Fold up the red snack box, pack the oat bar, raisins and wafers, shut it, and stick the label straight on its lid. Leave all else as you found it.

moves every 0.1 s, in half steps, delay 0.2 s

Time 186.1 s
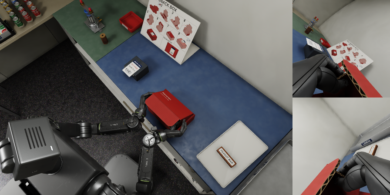C563 R516747334555504584584497445000t514533604i517544606m504545605r490544602l477545592e460754239 L481747373589505545545503411000t514466604i517455605m504454605r489455602l477454591e380751328

hold
L504506494498504500500
hold
Lt501481492m500509495
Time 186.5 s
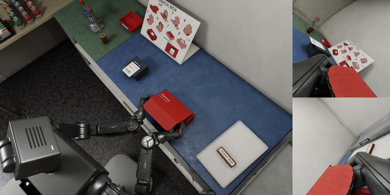C563 R515751332555503583583497445000t513533604i517544606m504544605r490543602l477545592e459754237 L479751372589504545545503411000t514466604i517455605m504454605r489456602l477454591e378752327

hold
Rt500510496i500492497m500496498r500498499
Rt501500500i500499500m500499500r500499500
Rt500499500i500501500m500501500r500501500l500501500
Rt500498500i499501500m500502500r500502500l500502500
R498502506500496500500t500498500i499502500r500502500l500503500
Rt500497500i499502499m500502499r500503500l500504500
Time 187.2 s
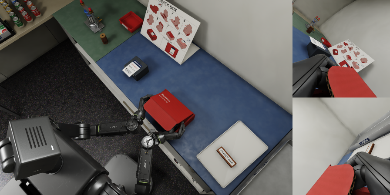C563 R514751332555504583583497445001t514532604i518546606m505546606r490545603l477545592e459754237 L479751372590504544544503410000t513466604i517455605m505455605r490456602l477454591e378752327

Rt499492500i500512498m500509499r501507499l500510500 Li499511495m499510494
Rt499487500i500519496m500512499r500511500l500511500
R498500502t499483500i501523495m499517500r500514500l499513501
Rt500482500i501519499m499517501r500516500l499519500 Lm502508496
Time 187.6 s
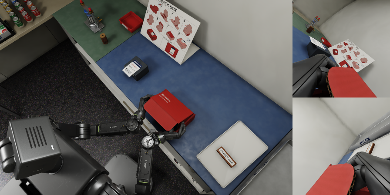C563 R514751333554503584584497446009t513528604i517549607m505550605r490549602l477551592e459754237 L480751372590504544544503410000t513466604i517455605m504455605r490456602l477454591e378752327

Rt500481500i500515502m499517501r500517500l499517499
Rt500484501i500512502m500518500r500519500l500515496
Rt500483499i500514500m500518500r500518500l501513495
Rr500515499l500510496
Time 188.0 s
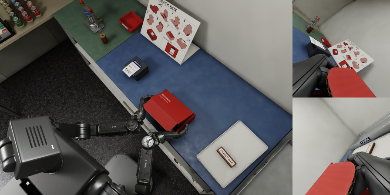C563 R514751333554504584584497446054t513506604i518575604m504571605r490568603l476573592e459754237 L480751372590504544544503410000t513466604i516456604m504455605r490456602l477454591e378752327

Rr500509499l500506497
Rl500503498
hold
hold
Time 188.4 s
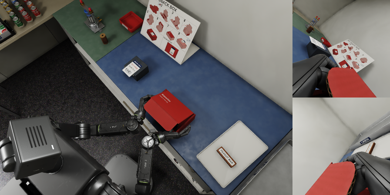C563 R514751333554504584584497446081t512490603i518589604m504589606r490589602l477586587e459754237 L480751372590504544544503410000t513466604i516456604m504455605r490456602l477454591e378752327

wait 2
Li501510496m500509495
hold
R496498498 Lt501480491i500509497
R492498494 L502500496500502500500i499508497
R482494485
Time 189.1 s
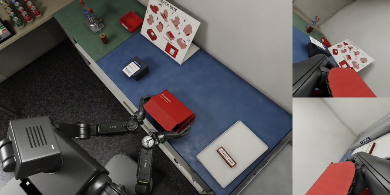C563 R514751333554504584584497446081t512490603i518589604m504589606r490590602l477585587e459754236 L480751372590504544544503410000t513466604i518456605m503456605r490456602l477454591e378752327

R469492473
R459488459500498500500
R460486447498494500500
R482486439496484500500e516478414
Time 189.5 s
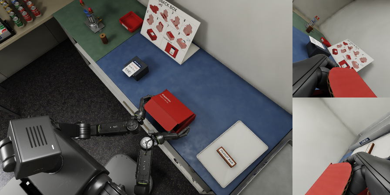C563 R512751331554504584584497446081t512490603i518589604m504589606r490590602l477585587e458754234 L480751372590504544544503410000t513466604i518456605m503456605r490456602l477454591e378752327

R514488434494470502500e547462395
R542492433492460502500e557448384
R556492434490454502500e551438383
R556486444492452504500e545436399
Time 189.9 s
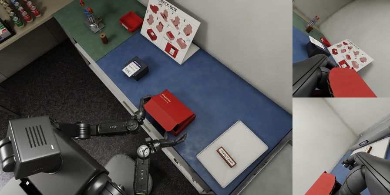C563 R508749322547506588588496453081t512490603i518589604m504589606r490590602l477585587e459751222 L480751372590504543543503410000t513466604i518456605m503456605r490456602l477454591e378752327

R549476461492452506500e548438421
R538464485494452508500e562440444
R532454507494454510500e579436464
R527448521496454514500e595430479
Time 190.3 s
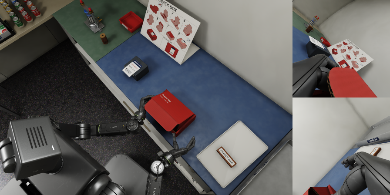C563 R517748313522512597598497479081t512490603i518589604m504589606r490590602l477585587e467741204 L480751372590504543543503410000t513466604i518456605m503456605r490456602l477454591e378752327

R525446527496454514500e604422489
R523448531496454516500e608412497
R523448533496452516500e610404507
R521462549496454516500
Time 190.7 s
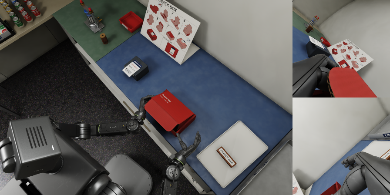C563 R521740315494515599600504506081t512490603i518589604m504589606r490590602l477585587e482730199 L480751372590504543543503410000t514466604i518456605m503456605r490456602l477454591e378752327

R514484572497454518500
R509510594497456518500
R505530608497458518500
R503540614495460518500
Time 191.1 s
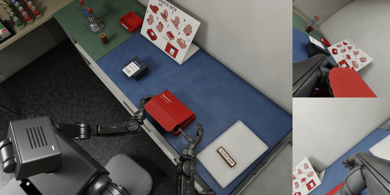C563 R523734323466515593594513532081t512490603i518589604m504589606r490590602l477585587e500716204 L480751372590504544543503410000t514466604i518456605m503456605r490456602l477454591e378752327

R499544618495460518500
R497544606496464514500
R496548580496472510500e529482617
R493550550496482506500e512498582
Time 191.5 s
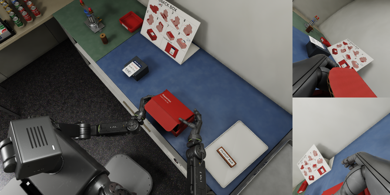C563 R524740341444510582581523553081t512490603i518589604m504589606r490590602l477585587e513710224 L480751372590504544543503410000t514466604i518456605m503456605r490456602l477454591e378752327

R493548526e501512552
R496542510e493520528
R496532504
R496524502l498503498
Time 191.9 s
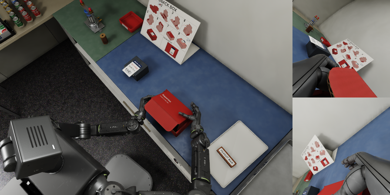C563 R523748352433508574573528563081t512490603i518589604m504589606r490590602l477585587e516709239 L480751372590504543543503410000t514467604i518456605m503456605r490456602l477454591e378752327

Rl495504498
hold
Rl493505498
Rl493505497
